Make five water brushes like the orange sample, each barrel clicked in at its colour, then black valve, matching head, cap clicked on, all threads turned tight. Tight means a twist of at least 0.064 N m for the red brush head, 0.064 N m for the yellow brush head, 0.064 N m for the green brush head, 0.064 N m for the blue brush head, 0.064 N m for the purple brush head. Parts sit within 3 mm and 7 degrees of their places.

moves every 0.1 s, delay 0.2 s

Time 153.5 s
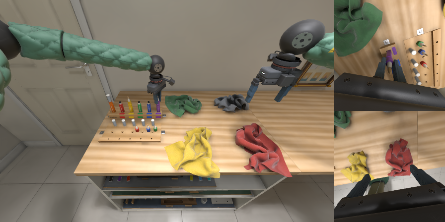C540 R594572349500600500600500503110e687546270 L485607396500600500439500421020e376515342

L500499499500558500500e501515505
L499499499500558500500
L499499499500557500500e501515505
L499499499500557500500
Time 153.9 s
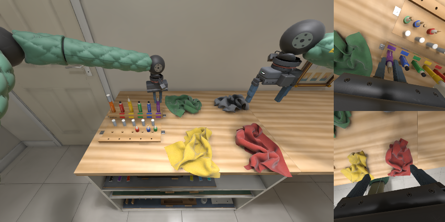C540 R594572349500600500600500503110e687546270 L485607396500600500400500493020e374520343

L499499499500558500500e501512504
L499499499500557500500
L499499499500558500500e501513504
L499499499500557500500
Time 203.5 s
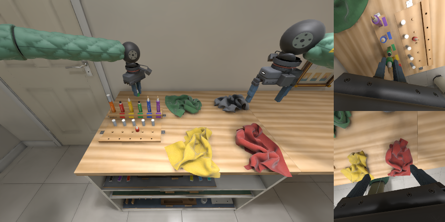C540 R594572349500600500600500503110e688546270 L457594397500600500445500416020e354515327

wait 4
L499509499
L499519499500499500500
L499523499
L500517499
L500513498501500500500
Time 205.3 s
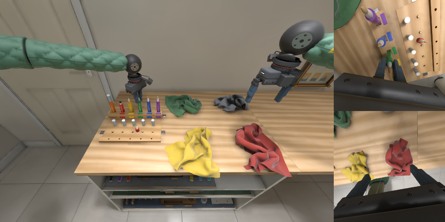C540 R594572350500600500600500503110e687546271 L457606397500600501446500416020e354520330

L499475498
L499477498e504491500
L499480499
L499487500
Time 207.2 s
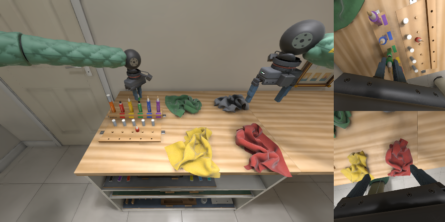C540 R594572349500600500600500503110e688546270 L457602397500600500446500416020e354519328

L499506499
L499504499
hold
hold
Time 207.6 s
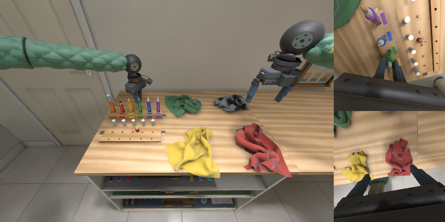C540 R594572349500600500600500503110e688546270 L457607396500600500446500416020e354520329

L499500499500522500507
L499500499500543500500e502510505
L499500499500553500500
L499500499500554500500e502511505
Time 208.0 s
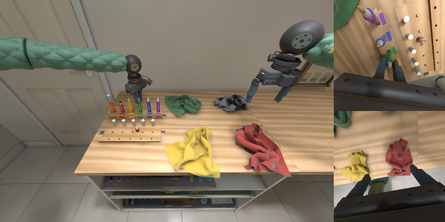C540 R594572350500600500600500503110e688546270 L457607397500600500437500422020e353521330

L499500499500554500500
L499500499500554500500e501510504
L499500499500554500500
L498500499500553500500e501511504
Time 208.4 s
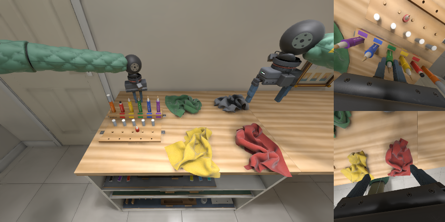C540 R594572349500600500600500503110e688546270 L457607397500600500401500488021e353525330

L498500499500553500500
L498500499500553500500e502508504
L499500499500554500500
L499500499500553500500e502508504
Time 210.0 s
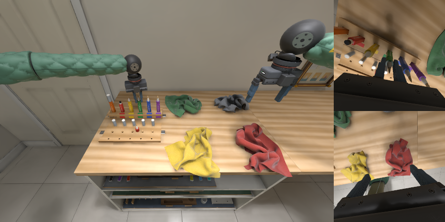C540 R594572349500600500600500503110e688546270 L457607397500600500599500516021e350535331

L499499499500553500500
L499499499500549499500e502507503
L499499499500531500500
hold
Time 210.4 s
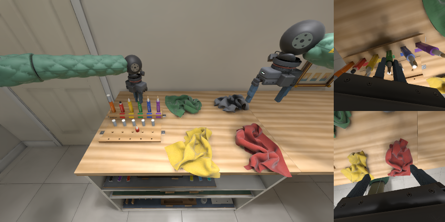C540 R594573349500600500600500503110e688546270 L457607397500600500581500442021e350538331

L500499499501502500500
hold
L499499499
hold
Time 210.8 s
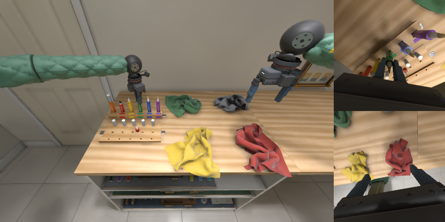C540 R594572349500600500600500503110e688546270 L457607397500600500563500422021e350538331

hold
L499500499500500500500
hold
hold
L499500499500500500510
L499500499500500500507
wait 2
L499499499500488500500
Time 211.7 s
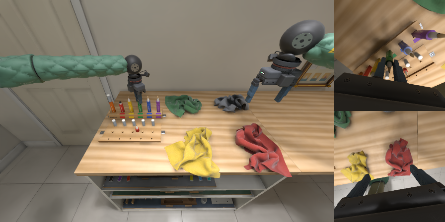C540 R594572349500600500600500503110e688546270 L457607397500600500563500422029e350538331

L499498499500466500500e504498503
L499498499500449500500
L499498499501443500500e504497503
L499499499501444500500
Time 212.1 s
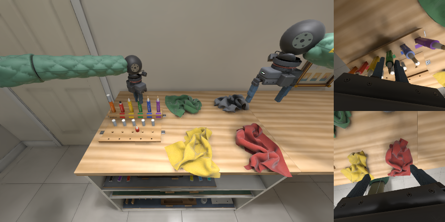C540 R594572349500600500600500503110e688546270 L457607397500600500584500446028e350537331

L499499499500443500500e506496504
L499499499500443499500
L500498499500442500500e505495503
L499498499500443500500
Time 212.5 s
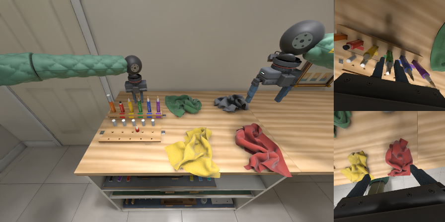C540 R594572349500600500600500503110e688546270 L457608397500600500597500525028e350536331

L499499499500443500500e506495504
L499499499500442500500
L500498499500443500500e506495504
L499499499500443500500
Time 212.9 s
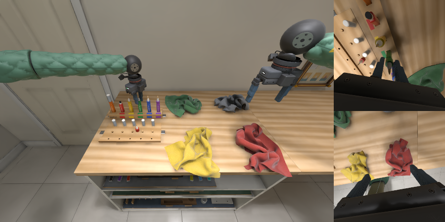C540 R594572349500600500600500503110e688546270 L457607397500600500546500589028e351533330

L499499499500443500500e505496503
L499499498500442500500
L499498499500443500500e505495503
L499498499500443500500
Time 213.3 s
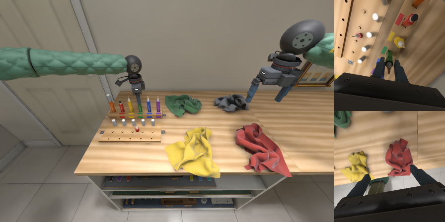C540 R594572349500600500600500503110e688546270 L457607397500600500466500594028e351530330

L499498499500443500500e507494504
L499499498500443500500
L499499499500442500500e506493503
L499499499500442500500
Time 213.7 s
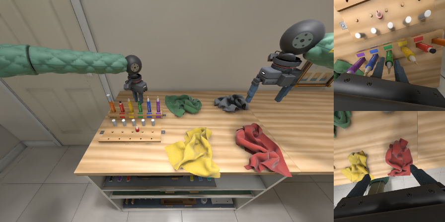C540 R594572349500600500600500503110e688546270 L457607397500600500408500539028e352527330

L499498499501443500500e506494503
L499499499500443500500
L499499499500443500500e506493503
L499498499500442500500
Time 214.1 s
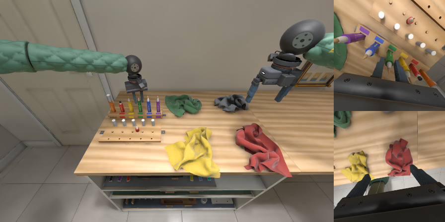C540 R594572349500600500600500503110e688546270 L457607397500600500409500458028e353524330

L499498499500443500500e507492503
L499499499500443500500
L500498499501442500500e508491503
L499499499501454500500
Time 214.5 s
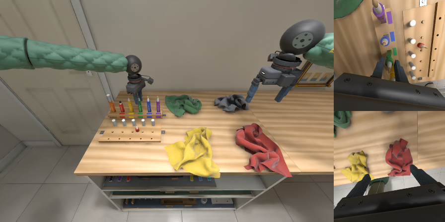C540 R594572349500600500600500503110e688546270 L457607397500600500470500405028e354520330

L499499499500476500500
hold
hold
L499498499500501500497
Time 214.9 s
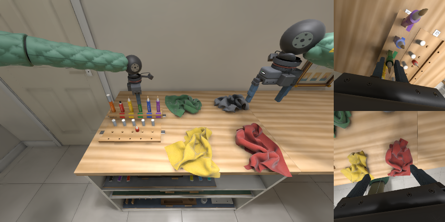C540 R594572349500600500600500503110e688546270 L457607397500600500522500402028e355517329

hold
hold
L499499499501500500497
hold
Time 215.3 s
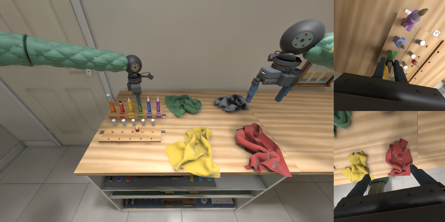C540 R594572349500600500600500503110e688546270 L457607397500600500521500402025e356517329

L499499499500500499497
hold
L499499499500500500497
L499499499500512500500
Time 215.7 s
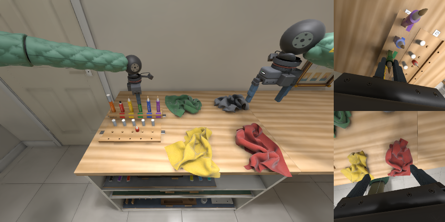C540 R594572349500600500600500503110e688546270 L457607397500600500521500402021e355517329

L499499499500535500500e502508505
L499499499500551500500
L499499499500556500500e501512505
L499499499500557500500
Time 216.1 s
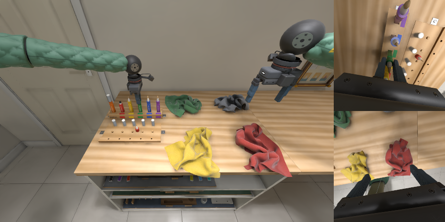C540 R594572349500600500600500503110e688546270 L457607397500600500489500401021e355518329

L499499499500557500500e501512505
L500499499500558500500
L500499498500557500500e502510505
L499499498500557500500
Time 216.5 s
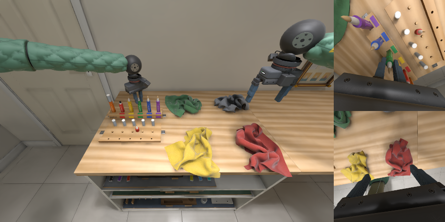C540 R594572349500600500600500503110e688546270 L457607397500600500419500442021e353523330

L499499499500557500500e501510504
L499499499500558500500
L499499499500558500500e502508504
L499499499500557500500
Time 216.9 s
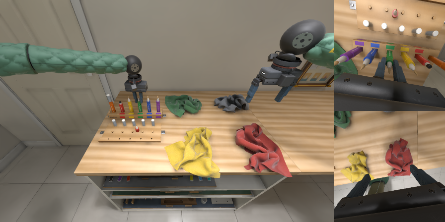C540 R594572349500600500600500503110e688546270 L457607397500600500402500521021e352526330

L499499499500558500500e502509504
L499499499500557500500
L499499499500557500500e502509504
L499499499500557500500
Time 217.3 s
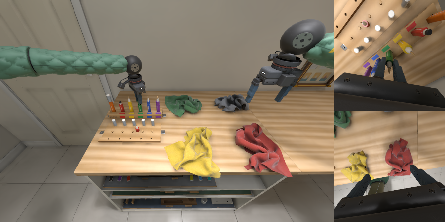C540 R594572349500600500600500503110e688546270 L457607396500600500450500586021e351529330

L499499499500557500500e504507505
L499499499500557500500
L499499500501558500500e503507504
L499499499501557500500
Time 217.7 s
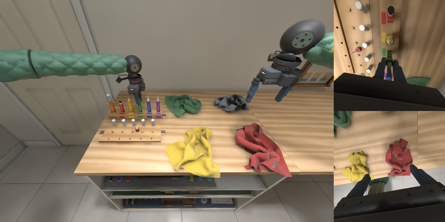C540 R594572349500600500600500503110e688546270 L457607396500600499530501595021e351532330

L499499499500557500500e503507504
L499499499500557500500
L499499499500558500500e503507504
L499499499500558500500
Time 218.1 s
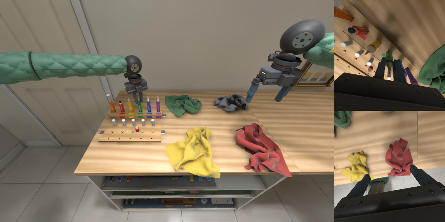C540 R594572349500600500600500503110e688546270 L457607397500600500591500542021e351534330

L499499499500557500500e503507504
L499499499500558500500
L499499499500557500500e502506503
L499499499500545500500
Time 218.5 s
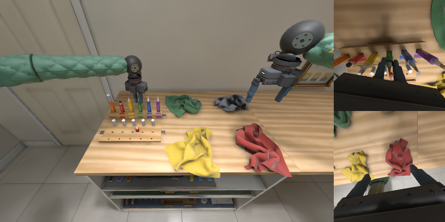C540 R594572349500600500600500503110e688546270 L457608397500600500592500461021e350537331

L499499499500523500500
hold
hold
hold
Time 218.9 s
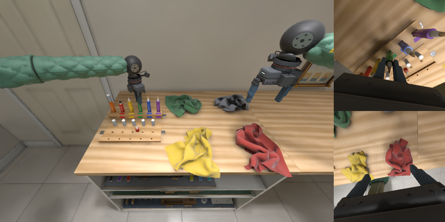C540 R594572349500600500600500503110e688546270 L457608397500600500560500420021e350538331

L499499499500500500507
hold
hold
hold
L499499499500488500500
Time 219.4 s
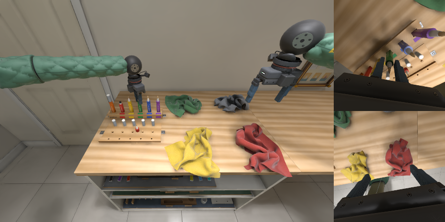C540 R594572349500600500600500503110e688546270 L457608397500600500560500420028e350539331

L499498499500467500500e504498503
L500498499501452500500
L500498499501446500500e504496503
L499499499500446500500
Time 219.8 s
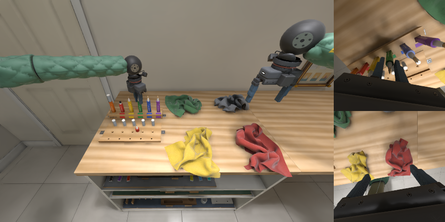C540 R594572349500600500600500503110e688546270 L457608397500600500581500442028e350538331

L499499499500446500500e504497503
L499500499500447500500
L499498499500446500500e505495503
L499498499500446500500
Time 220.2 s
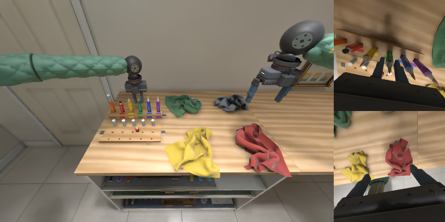C540 R594572349500600500600500503110e688546270 L457608397500600500599500516028e350536331

L500498499501446500500e504497503
L500500498500447500500
L499499499500446500500e504497503
L499499499500447500500
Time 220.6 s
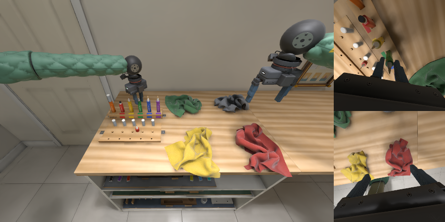C540 R594572349500600500600500503110e688546270 L457608397500600500559500581028e351534330

L499498499500446500500e505494503
L499498499500447500500
L499498499500447500500e505495503
L499499499500447500500
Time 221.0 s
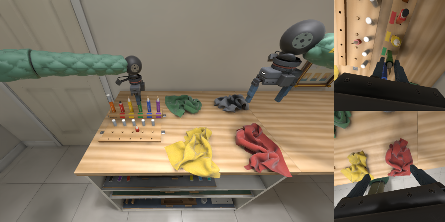C540 R594572349500600500600500503110e688546270 L457608397500600500485500599028e351532330

L499498499500446500500e505495503
L499499499500446500500
L499499499501447500500e505496503
L499499499500447500500e507495504
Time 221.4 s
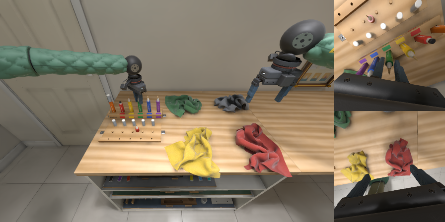C540 R594572349500600500600500503110e688546270 L457608397500600500419500559028e352529330

L499498499500446500500
L499498499500447500500e505495503
L499499499501446500500
L499498499501446500500e506494503
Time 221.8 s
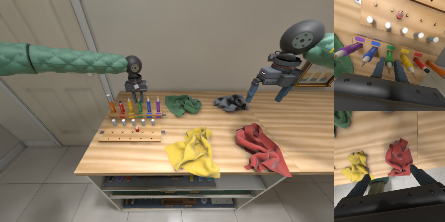C540 R594572349500600500600500503110e688546270 L457608397500600500401500487028e353526330

L499499498500447500500
L500498499500446499500e507493503
L500499499500447499500
L499499499500447500500e508493504
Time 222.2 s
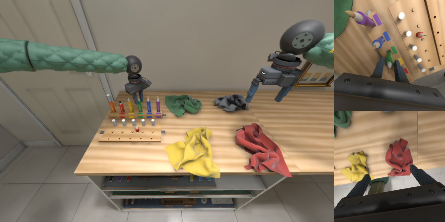C540 R594572349500600500600500503110e688546270 L457608397500600500440500420028e353523330

L499499499500446500500
L499498499500458500500
L499499499500478500500
hold
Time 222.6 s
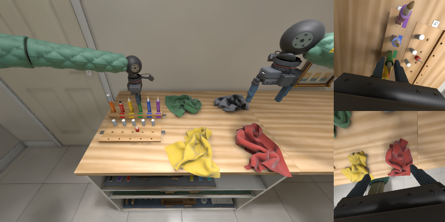C540 R594572349500600500600500503110e688546270 L457608397500600500512500401028e355519330

hold
L499498498500501500497
hold
L499499499
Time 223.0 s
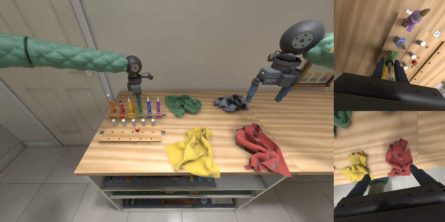C540 R594572349500600500600500503110e688546270 L457608397500600500522500403028e355518330

L499499499500500500497e505500504
hold
L499498499501500500497
L499499499
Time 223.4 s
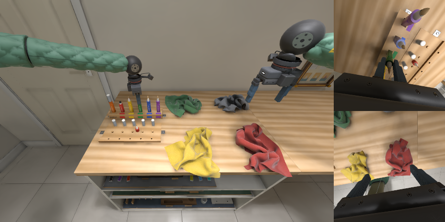C540 R594572349500600500600500503110e688546270 L457608397500600500522500402022e355518330

L499499499500500500497
L499499499500512500500
L499499499500535500500e502509505
L499499499500551500500
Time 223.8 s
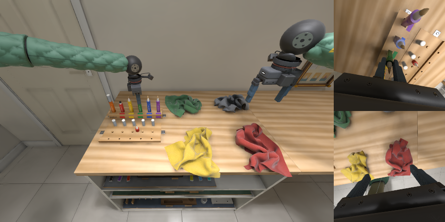C540 R594572349500600500600500503110e688546270 L457608397500600500521500402020e355517330

L499499499500556500500e500513505
L499499499500558500500
L499499499500557500500e502511505
L499499499500557500500
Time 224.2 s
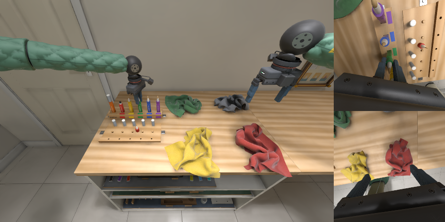C540 R594572349500600500600500503110e688546270 L457608396500600500450500413020e354521330

L499499499500557500500e503509505
L499499499500558500500
L499499499500558500500e501510504
L499499499500557500500
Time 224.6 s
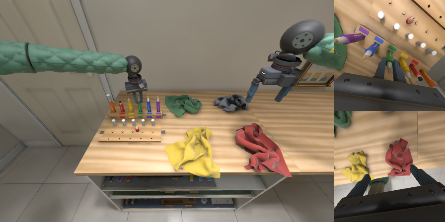C540 R594572349500600500600500503110e688546270 L457608396500600500402500478020e353525330

L499499499500556500500e503510505
L499499499500557500500
L499499499500557500500e502508504
L499499499500557500500
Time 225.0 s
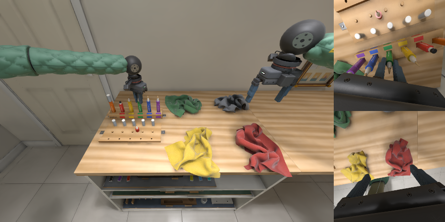C540 R594572349500600500600500503110e688546270 L457608396500600500418500558020e352528330

L499499499501557500500e504508505
L499499499501557500500
L499499499500558500500e504508505
L499499499500558500500
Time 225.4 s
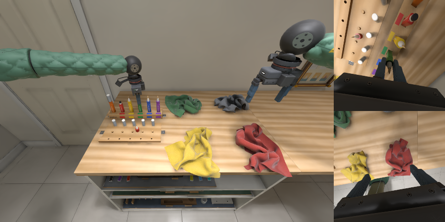C540 R594572349500600500600500503110e688546270 L457608396500600500487500599020e351531330

L499499500501557500500e503507504
L499499499501558500500
L499499499500558500500e503507504
L499499499500557500500
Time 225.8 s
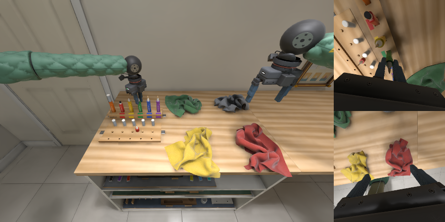C540 R594572349500600500600500503110e688546270 L457608397500600500565500576020e351534330

L499499499500557500500e503506504
L499499499500558500500
L499499499500557500500e503507504
L499499499500558500500
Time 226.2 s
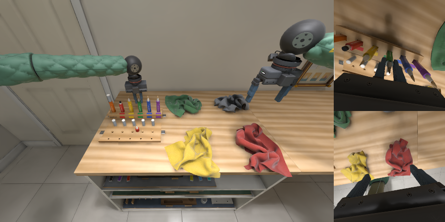C540 R594572349500600500600500503110e688546270 L457608397500600500600500503020e350536331

L499499499500558500500e502506503
L499499499500545500500
L499499499500524500500
hold
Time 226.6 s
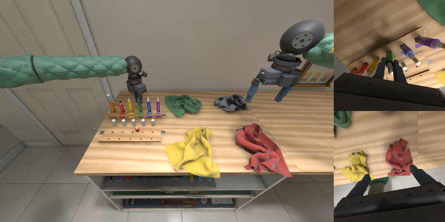C540 R594572349500600500600500503110e688546270 L457608397500600500570500429021e350538331

hold
hold
L499499499501500500510
L499499499501500500509
hold
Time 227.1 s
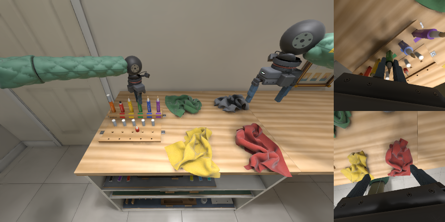C540 R594572349500600500600500503110e688546270 L457608397500600500561500421020e350539331

hold
L499498499500488500500
L499498499500466500500e504498503
L499499499500449500500
